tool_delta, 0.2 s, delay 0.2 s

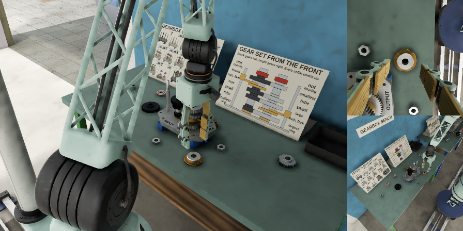R 77 687 897, 0 100 0, -80 0 -60, 72. Camera 798, 0 55 83, 100 0 0

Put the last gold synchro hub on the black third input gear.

R500500544500500500500
